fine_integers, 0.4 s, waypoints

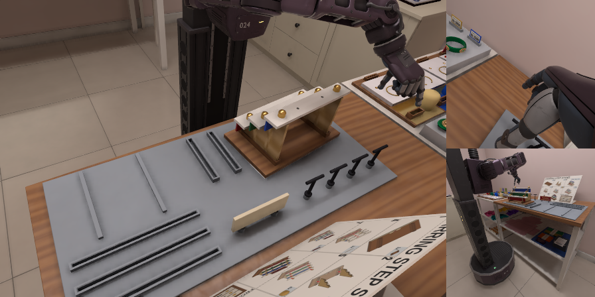R 582 126 1001, 6 20 -98, 99 12 9, 58, tips 13 -9 103, 13 87 104, 5 37 63, -8 34 55, -18 32 50. Base. Camera 865 -581 1399, -57 40 -72, 51 86 8
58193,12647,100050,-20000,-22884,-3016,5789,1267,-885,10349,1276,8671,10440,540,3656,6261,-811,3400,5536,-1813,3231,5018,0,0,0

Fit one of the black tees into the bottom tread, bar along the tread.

59865,2960,100184,-15469,-27357,-2366,4190,1282,257,10452,1242,7582,10554,440,3657,6252,-813,3386,5496,-1798,3231,5022,-24,-8,-1
